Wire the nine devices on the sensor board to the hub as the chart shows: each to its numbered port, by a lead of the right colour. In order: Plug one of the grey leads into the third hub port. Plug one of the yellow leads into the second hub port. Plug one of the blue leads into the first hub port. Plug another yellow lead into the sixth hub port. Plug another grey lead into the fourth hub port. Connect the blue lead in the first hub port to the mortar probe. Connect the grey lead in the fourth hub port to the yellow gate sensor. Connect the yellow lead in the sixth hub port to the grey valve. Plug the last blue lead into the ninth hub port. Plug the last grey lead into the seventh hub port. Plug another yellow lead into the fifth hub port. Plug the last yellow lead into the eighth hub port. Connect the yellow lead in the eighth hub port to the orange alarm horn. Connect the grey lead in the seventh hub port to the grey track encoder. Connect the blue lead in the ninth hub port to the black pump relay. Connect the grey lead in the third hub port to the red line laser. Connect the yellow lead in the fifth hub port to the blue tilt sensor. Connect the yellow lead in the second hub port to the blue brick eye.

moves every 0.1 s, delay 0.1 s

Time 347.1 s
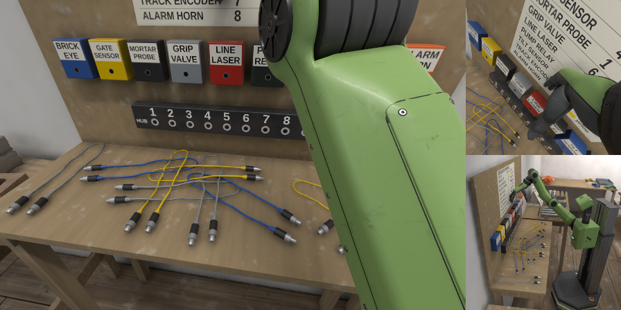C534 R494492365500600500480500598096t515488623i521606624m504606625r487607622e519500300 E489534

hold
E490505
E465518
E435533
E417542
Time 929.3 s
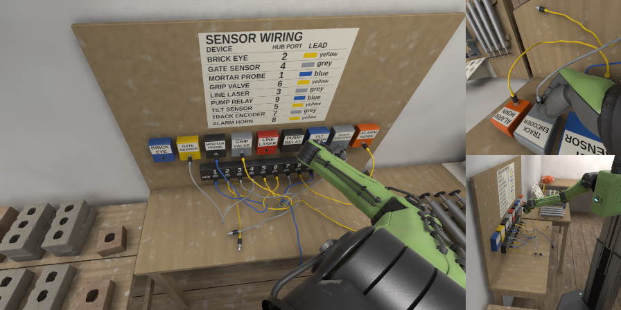C546 R601640394569499572518597484001t518536624i516560625m507545562r490543555e588602301 E466546

hold
hold
hold
hold
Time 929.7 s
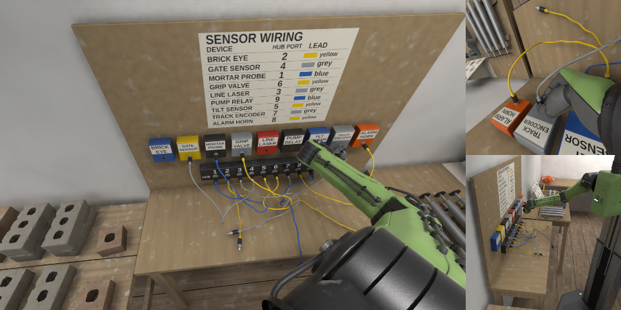C546 R601640394569499572518597484001t518536624i516560625m507545562r490543555e587602302 E466546

R500499505
R500498509500499501500t502535482i507465481
R499498511
R499497513500499501500
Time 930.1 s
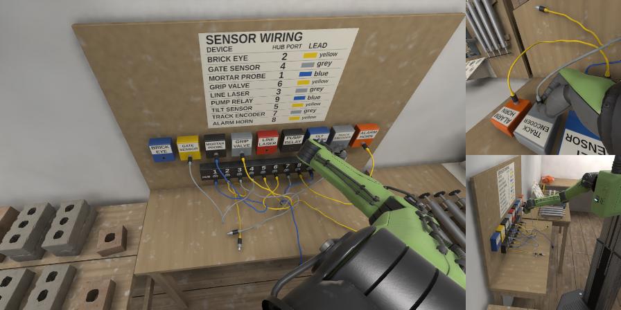C545 R601640395570500572517597483001t519536624i516560625m507545562r490543555e587602303 E466546

R499497514
R499497513501499501500
R500496512501499501500
R501497510
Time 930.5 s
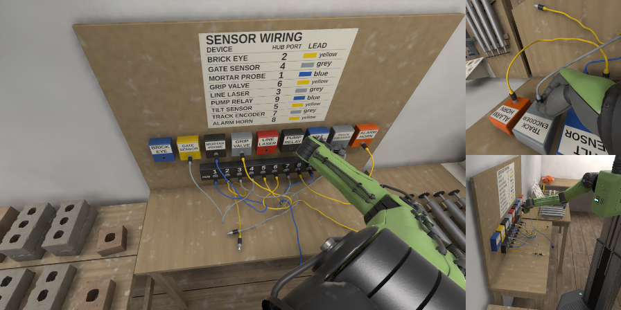C545 R601639397570501572516597483000t520539623i516562626m507545562r490543555e585603305 E466546

R501500506
R501501502501499499500
R502502499
R501502498
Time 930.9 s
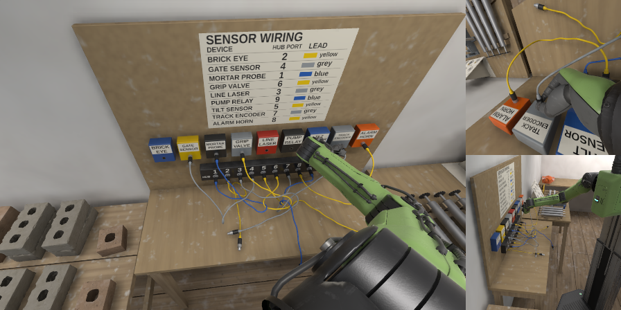C545 R601639396569500572517597483000t520539623i516562626m507545562r490543555e586602303 E466546

R501502498
hold
R501501499
hold
Rt500525488i506471487
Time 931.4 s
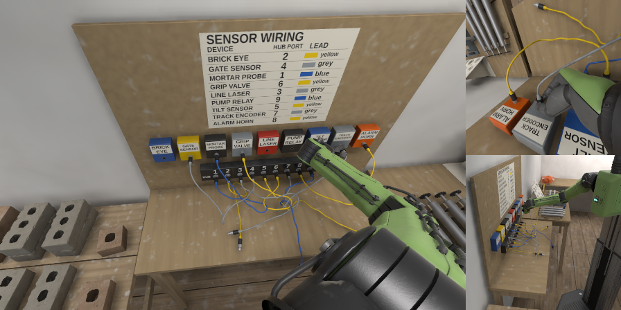C546 R602640395569500572517597484000t520538623i515561626m507545562r490543555e587602302 E466546

Rt500509497i502489497
Rt500499500i500501500
Rt500498500i500502500
Rt500498500i500503500
Rt500497500i500504500
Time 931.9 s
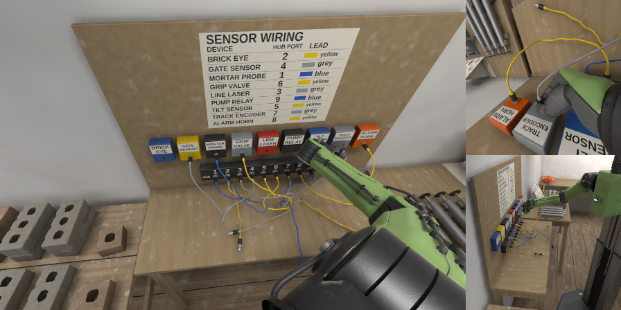C546 R602640395569500572517597484005t520535624i515564626m507545562r490543555e587602302 E466546

R499500500t498491500i500507500m500499505r500498504
Rt497490500i500503499m500499504r500497506
Rt497494501i500501500m500498508r500498508
Rt497498501i500499500m499499507
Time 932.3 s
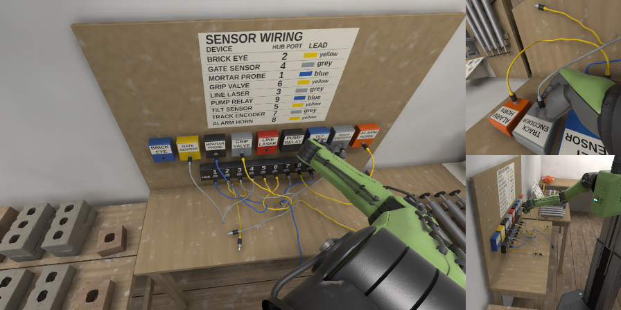C546 R601640395569500572517597484015t518526624i515569625m507544566r490541560e587602302 E466546

R499499498r500500504
R494499492
R488500484m500500502r500500502
R482504476503500503500
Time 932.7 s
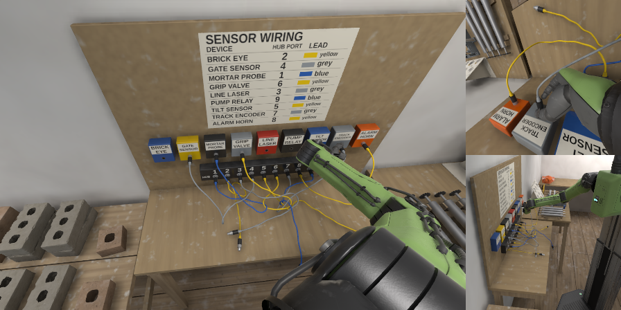C546 R600640393569500572517597484015t515525625i515569626m506543572r490540565e587602301 E466546

R478509470506500506500
R477514465507500509500
R478518462508501512500
R480520460507501513500
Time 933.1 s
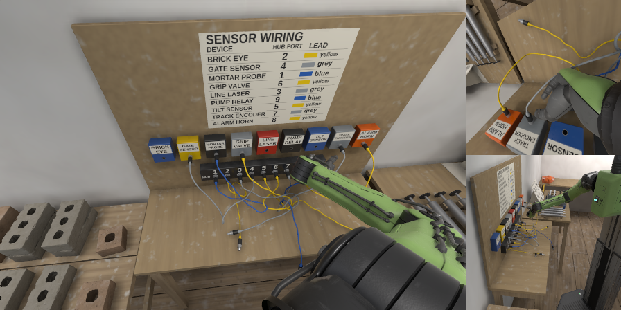C546 R590645379569501572507599492015t515525625i515568626m506543574r490541566e592602294 E466546

R482520460505500514500
R482520461504500514500i499499500
R483520462503501515500
R485519464501501514500
